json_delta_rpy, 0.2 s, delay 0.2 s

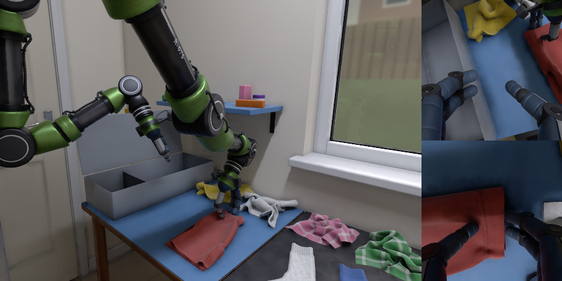R 549 -89 25, -4 1 -100, 100 -5 -4, 34, tips 0 -26 145, 12 25 147, -12 25 147. L 429 92 225, 50 0 -86, -43 -87 -25, 36, tips 0 27 145, 12 -26 147, -12 -26 147. Base. Camera -126 -588 467, 74 64 -22, 65 -76 1

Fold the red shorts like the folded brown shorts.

{"right": {"position": {"x": -0.3, "y": -0.6, "z": -2.9}}}
